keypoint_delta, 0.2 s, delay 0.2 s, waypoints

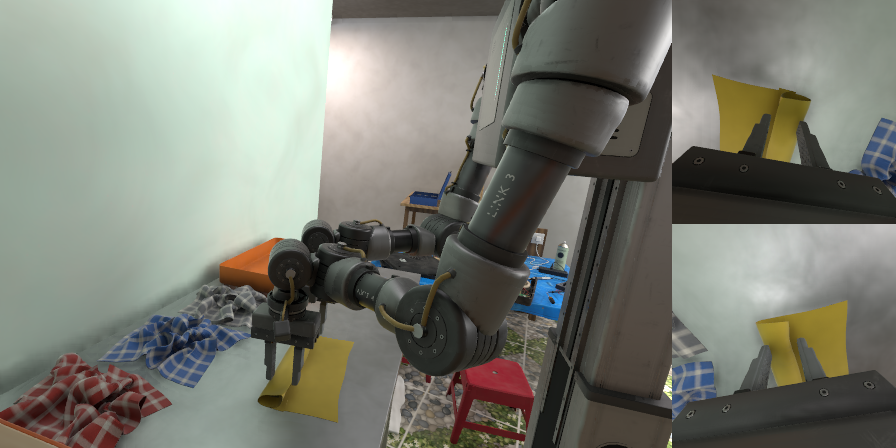R -25 409 756, -1 100 0, 98 1 -20, 37. L -62 408 573, -1 100 0, -98 -1 20, 37. Base. Camera 452, 2 21 98, 100 -8 0

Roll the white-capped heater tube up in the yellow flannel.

R498507500500499500500499500 L498507500499500500499500500 B500500499
